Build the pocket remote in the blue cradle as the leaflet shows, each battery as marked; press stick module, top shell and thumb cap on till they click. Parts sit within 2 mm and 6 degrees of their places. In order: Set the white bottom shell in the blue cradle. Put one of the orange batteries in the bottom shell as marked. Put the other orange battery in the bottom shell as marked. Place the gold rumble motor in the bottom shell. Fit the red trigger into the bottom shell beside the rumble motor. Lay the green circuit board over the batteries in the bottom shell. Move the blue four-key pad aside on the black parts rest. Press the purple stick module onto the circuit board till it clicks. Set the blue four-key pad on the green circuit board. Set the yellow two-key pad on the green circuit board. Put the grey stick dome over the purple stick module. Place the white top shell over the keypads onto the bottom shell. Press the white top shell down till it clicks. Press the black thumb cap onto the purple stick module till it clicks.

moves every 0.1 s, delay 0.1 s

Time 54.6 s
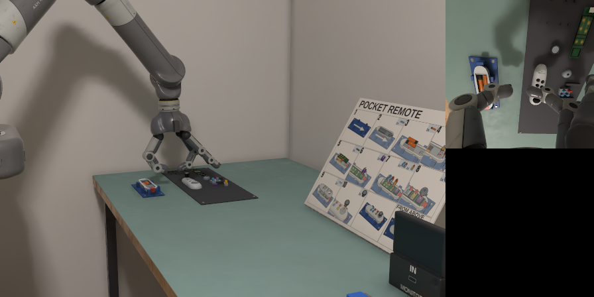C511 R470590645504600500592497538024t500475658i530624657m500523660r470623659e410455599

R526502553502501499500
R525503551
R522503544
R518504535502500498500
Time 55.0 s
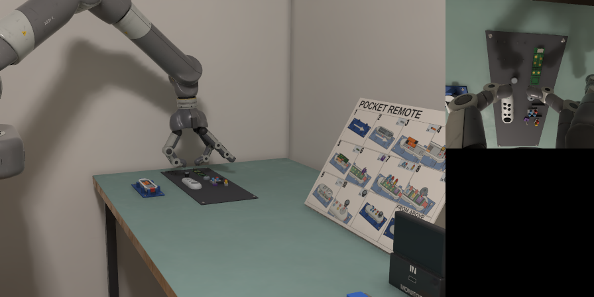C511 R481591667504600500593496537025t500475658i530624657m500523660r470623659e415471610

R512505523
R506506513
R503504506
hold
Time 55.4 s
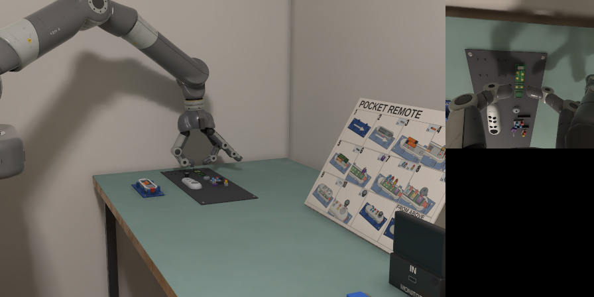C511 R484594674505600502593494537025t500475658i530625657m500523660r470623659e417478613

hold
R500500499
hold
hold
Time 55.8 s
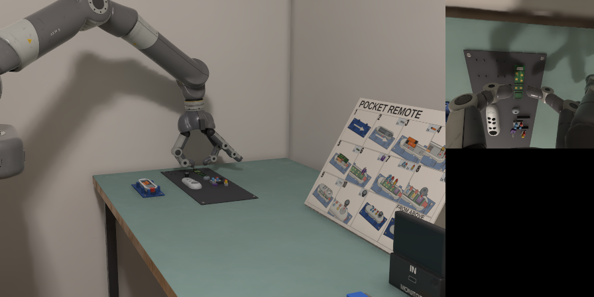C511 R484594674506600502593494537025t500475658i530625657m500523660r470623659e417478613

hold
R500504500
R500508500
R500510500
R500509500
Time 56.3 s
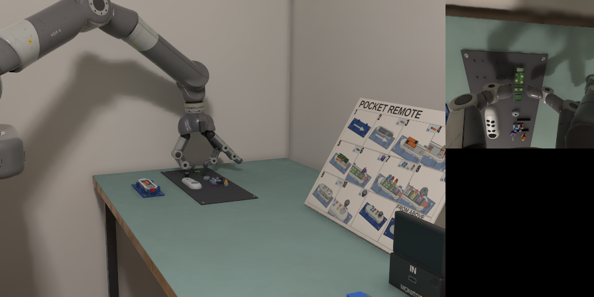C511 R484596674506600502593494537025t500475658i530625657m500523660r470623659e418479613

R500507500
R500505500
hold
hold
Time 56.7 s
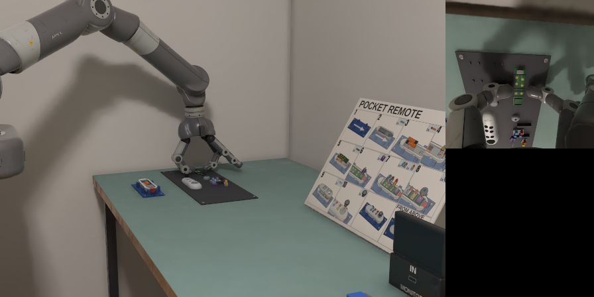C511 R484599674506600502593494537025t500475658i530625657m500523660r470623659e418481614

hold
Rt500505500m500495500r500502498
hold
Rt500505500
Rt500504500m500495500
Rt500503500m500495500
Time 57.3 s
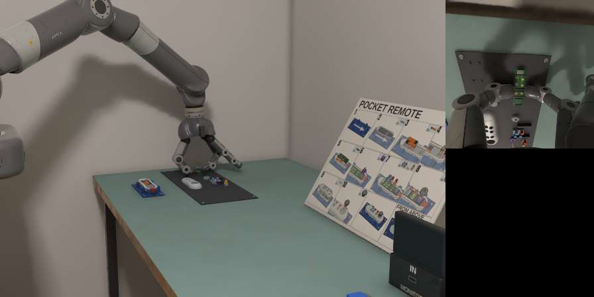C511 R484599674506600502593494537015t500480658i530625657m500518660r470622659e418480614

Rt500499500m500499500
Rt500500498i500496503m500498498r500500499
Ri500495504r500499501
Rt500502499i500495504m500497499r500498502
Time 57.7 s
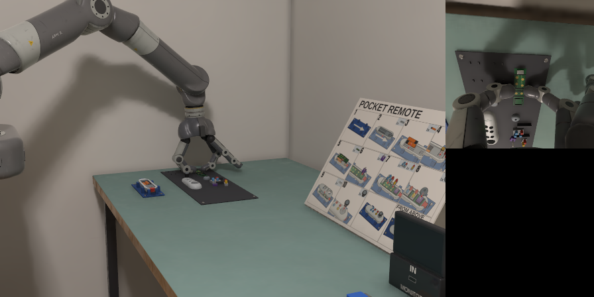C511 R484599674506600502593494537015t500479658i530622658m500517660r470620661e418480614

Ri500497503
Ri500496503r500499501
Ri500496504
Ri500495504
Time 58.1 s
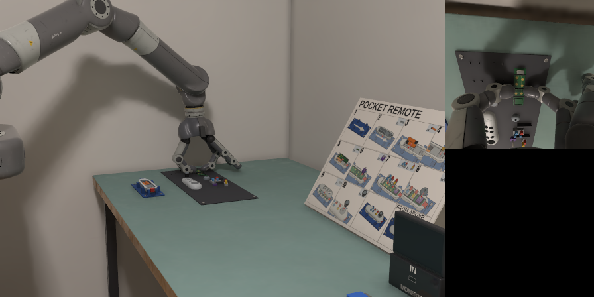C511 R484599674506600502593494537014t500479658i530618662m500517661r470619662e418480614

R500494499
R499484498
R493479490
R481483475501500499500
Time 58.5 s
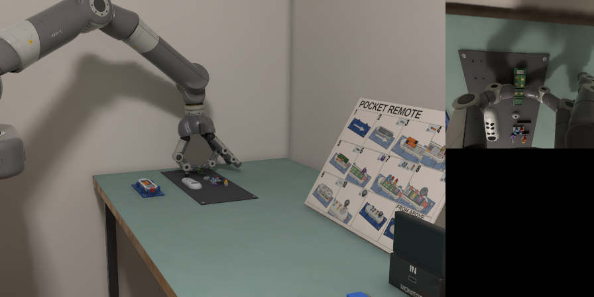C511 R484594673506600503593494537014t500479658i530614666m500517661r470618663e417475612

R473487463502500499500
R468491456502500498500
R467496453501500498500
R466498453501500499500
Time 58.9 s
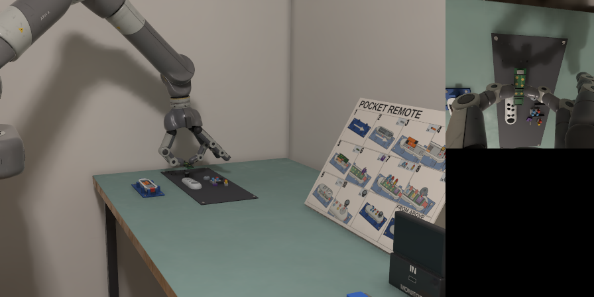C511 R470589654509599506592489537014t500479658i530614666m500517661r470618663e408456601

R467499453501500499500
R469501455501501498500
R471502459
R476503466500500499500
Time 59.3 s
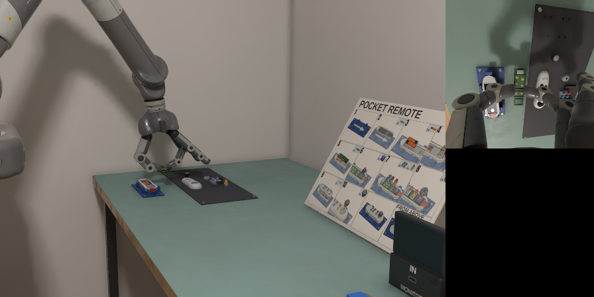C511 R458589637512599509592485536014t500479658i530614666m500517661r470618663e401444590

R482505474
R489507484500500500500
R494507492
hold
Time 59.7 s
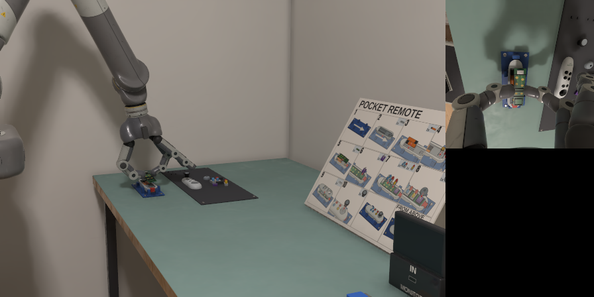C511 R451592627513599509592484536014t500479658i530614666m500517661r470618663e399441586

hold
hold
Ri500499500m500496498
hold
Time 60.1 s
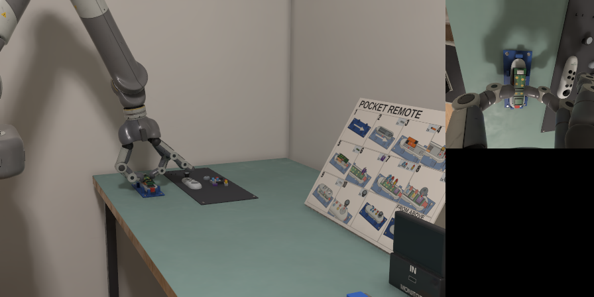C511 R451592626513599509592484536014t500479658i530613666m500517661r470618663e399441587

hold
hold
R500502499
R500504499
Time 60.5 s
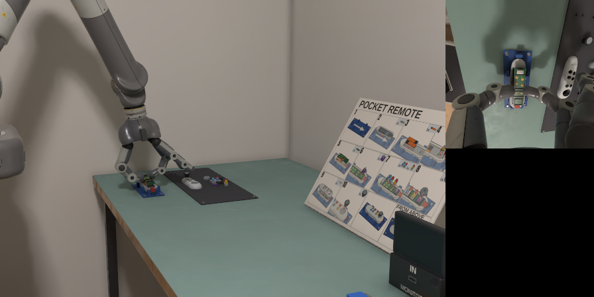C511 R451593626513599509592485536014t500479658i530612666m500517660r470618663e400441587

R500505499
R500503500
R499502499
hold
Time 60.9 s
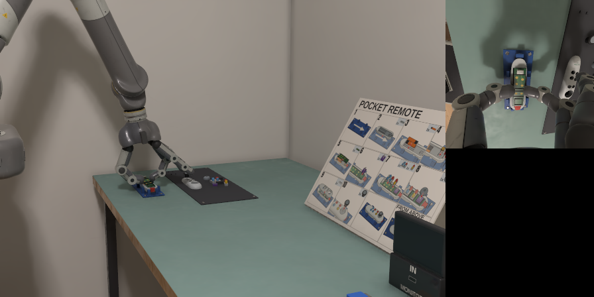C511 R451594626513599509592485536014t500479658i530613666m500517660r470618663e400442587

R499500498
hold
R500500499
R500500499
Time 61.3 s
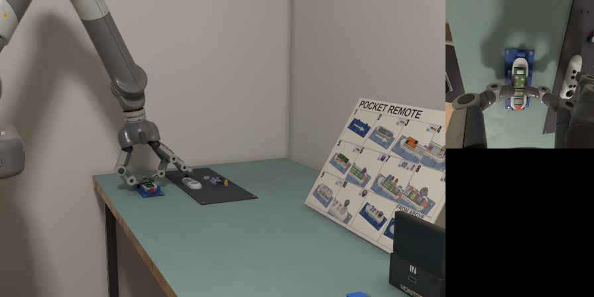C511 R450594625513599509592485536014t500479658i530613666m500517660r470618663e400442587

hold
hold
Rt500501500m500498499
Rt500499500m500499500
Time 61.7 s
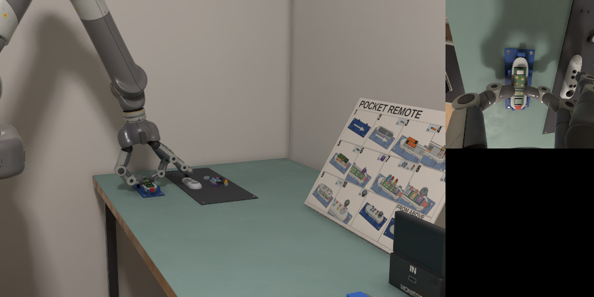C511 R450594625513599509592485536014t500479658i530613666m500517660r470618663e400442587

Rt500498500m500502500
Rt500497500m500503500
Ri500501500m500505500
Ri500505497m500503500r500503498
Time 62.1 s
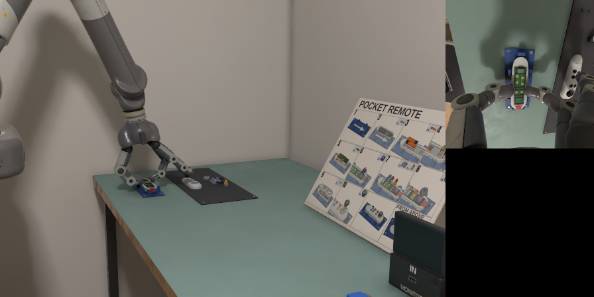C511 R450594625513599509592485536020t500477658i530614665m500520661r470619662e400442587

hold
hold
Ri500502498
Ri500505496r500504497
Ri500506495r500505496
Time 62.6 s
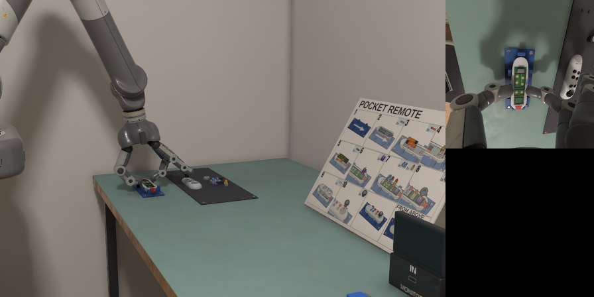C511 R450594625513599509592485536021t500476658i530618662m500521661r470620661e400442587

hold
Ri500503497
R502495501t500497500i500502498m500504500r500502498
R506487502
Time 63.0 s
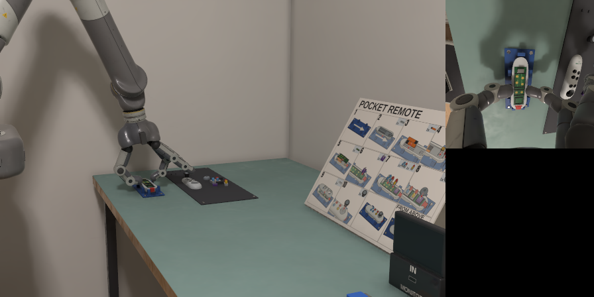C511 R451593625513599509592485536023t500476658i530623658m500522661r470622659e400442587

R520486508499499501500
R539493515498497502500r500503497
R553500520497497503500e527523516
R557502522497497503500i500501500e531528518
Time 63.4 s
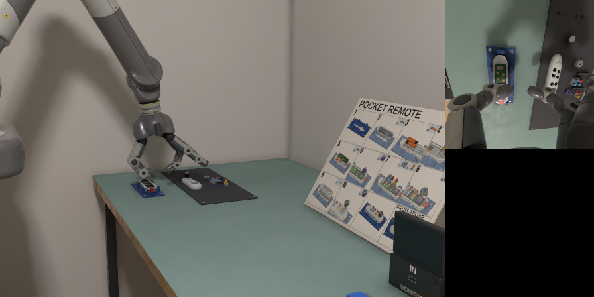C511 R466590631510599506591488539028t500473658i530624657m500525661r470622659e407446589

R555501522498497503500e533530516
R554502520498497503500
R548503518498498502500
R539504516499498501500
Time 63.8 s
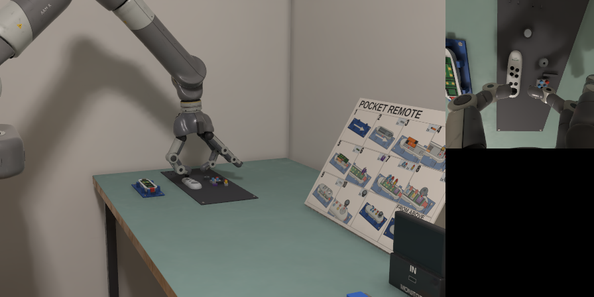C511 R489591640504600502590495544028t500473658i530625657m500525661r470622659e421461596

R528504511500498501500
R518507506500499500500
R509506504
R503502502
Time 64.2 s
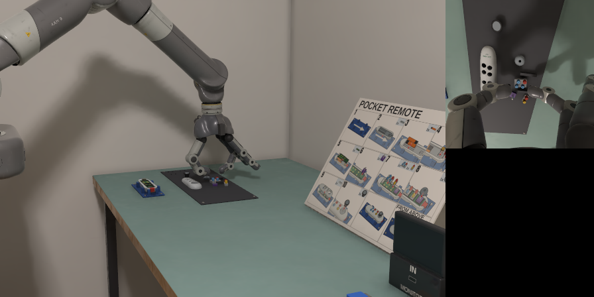C511 R498594644503600501589497545029t500473658i530625657m500525661r470622659e427469598

hold
R500500499
hold
hold
hold
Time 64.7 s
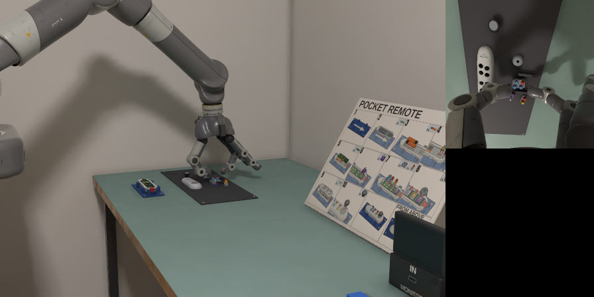C511 R498594644504600502589496545029t500473658i530625657m500525661r470622659e427469598

R500505500
R500511500500501500500
R500511500
R500507500
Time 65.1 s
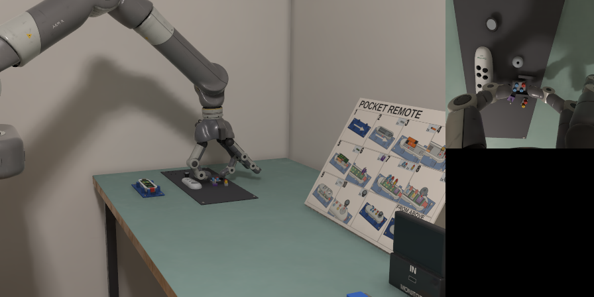C511 R498597644504600502589496544029t500473658i530625657m500525661r470622659e428470599

R500504499
hold
R500500500
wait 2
Rt500505500m500495500r500503498
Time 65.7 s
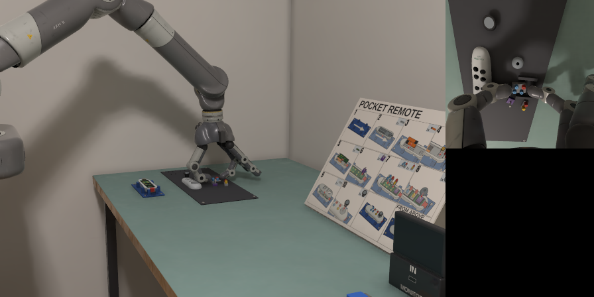C511 R498598644504600502589496544029t500473658i530625657m500525661r470622659e428471599

Rm500494500
Rt500505500
Rt500504500m500494500
Rt500499499m500498498
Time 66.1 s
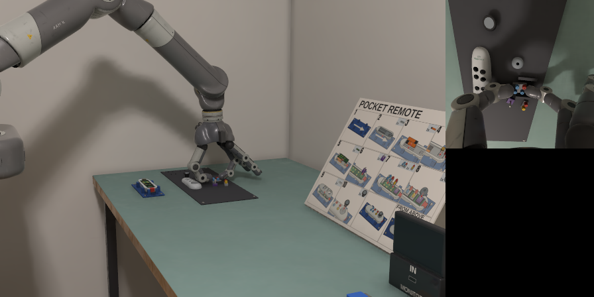C511 R498598644504600502589496544020t500477659i530625657m500520661r470624657e428471599

Rt500500498i500497503m500496497r500495504
Ri500495505r500493506
Rt500503499i500494505m500496499r500493506
Ri500495504r500493505
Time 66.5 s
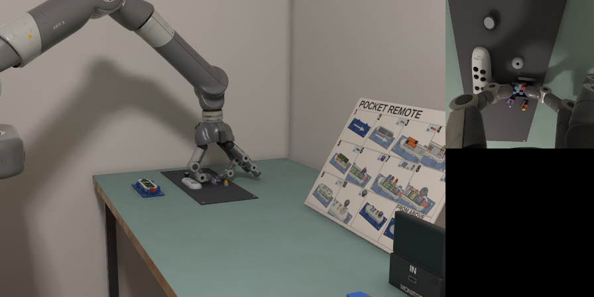C511 R498598644504600502589496544020t500476658i530620662m500519660r470619662e428471599

Rr500493505
hold
R500498500
R500490499t500502499i500503498r500498502
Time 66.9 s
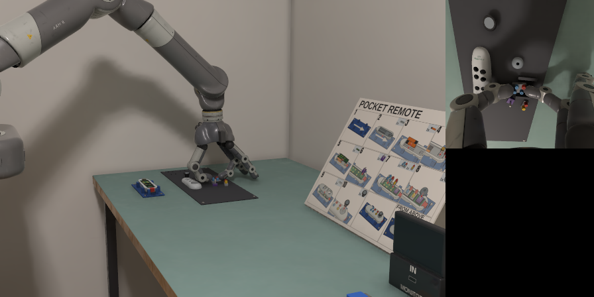C511 R498598644504600502589496544020t500476658i530614666m500519661r470612667e428471599

R502480496
R512476482
R523479466
R528490457
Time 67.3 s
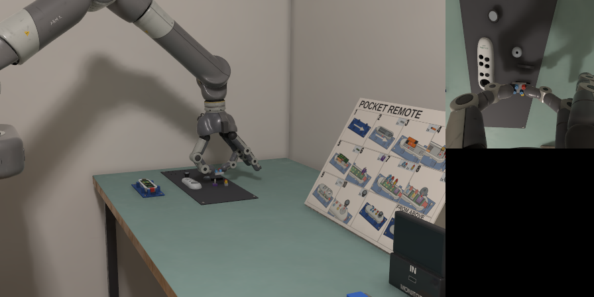C511 R503589636504600502589495544020t500476658i530617664m500519661r470611668e428466594

R528502457
R521514467
R514521478
R506520490
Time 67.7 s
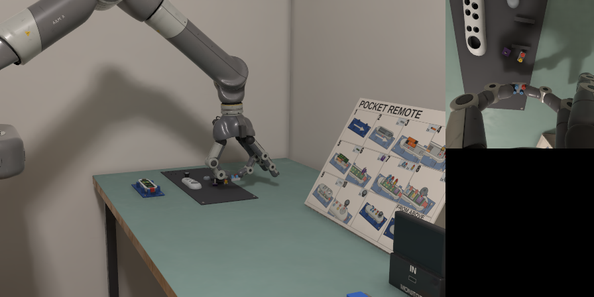C511 R512594621503600502589496544020t500476658i530617664m500519661r470611668e436468587

R502515497
R500508500
hold
hold
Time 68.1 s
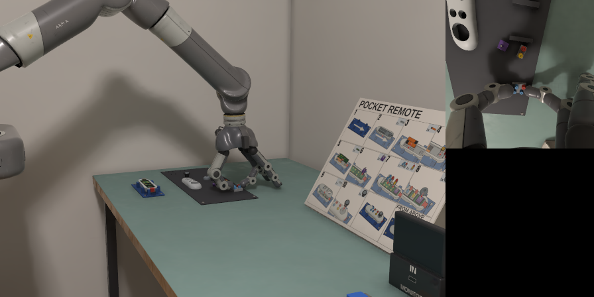C511 R513598621504600502589496544020t500476658i530617664m500519661r470611668e437470588

R500500500
Rm500497499
Rt500501500m500499500
Rt500499500m500501500
Rt500497500m500502500
Rt500496500m500504500
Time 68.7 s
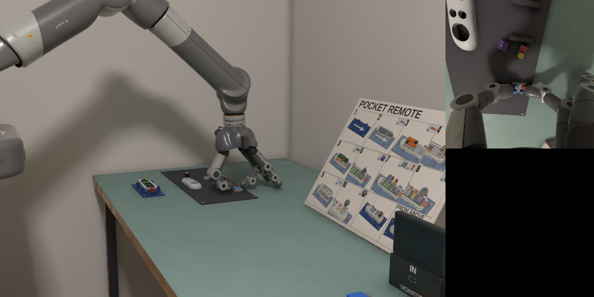C511 R513598621504600502589496544021t500476658i530617664m500520661r470611668e437470588

Ri500502499m500505500r500503498
Rt500499500i500505496r500508494
Ri500506495r500510492
Ri500505495r500509492
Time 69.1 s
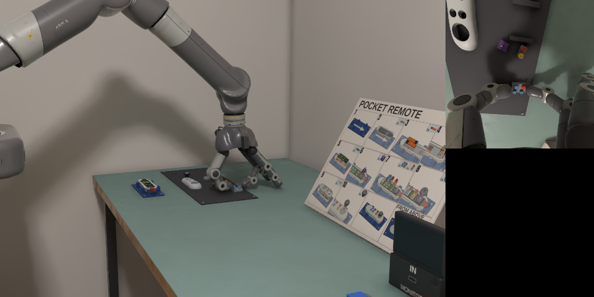C511 R513598621504600502589496544028t500473658i530619662m500524661r470615665e437470588

Ri500504496m500500499r500507494
Ri500503497
Ri500505496
R500499500
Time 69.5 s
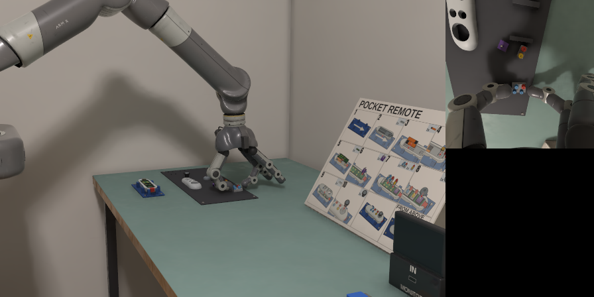C511 R513598621504600502589496544028t500473658i530621661m500525660r470624657e437470588

R500497500
R500495500i500501499
R500494499
R500493500
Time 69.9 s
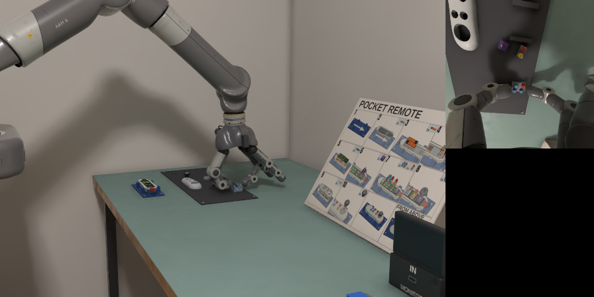C511 R513596621504600502589496544028t500473658i530625657m500525660r470624657e437469587

R500495500
hold
hold
R497494502499494500500t500504499m500496500
